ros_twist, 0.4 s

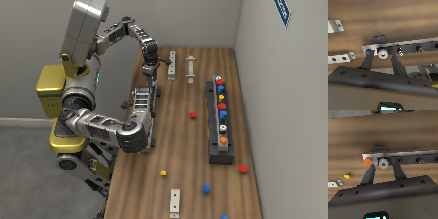R 306 -117 98, -1 0 -100, -5 100 0, 46. L 343 202 99, 0 0 -100, -45 -89 0, 48. Base. Camera 354 -1013 1113, 3 70 -71, 100 -5 -2

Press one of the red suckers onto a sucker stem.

right_twist: {linear: {x: 0.063, y: -0.097, z: 0.056}, angular: {x: 0.00, y: -0.01, z: 0.58}}
right_gripper: {position: 0.046}
left_twist: {linear: {x: 0.069, y: -0.065, z: 0.120}, angular: {x: 0.00, y: 0.00, z: 0.33}}
left_gripper: {position: 0.054}
cmd_vel: {linear: {x: 0.000, y: 0.000}, angular: {z: 0.000}}
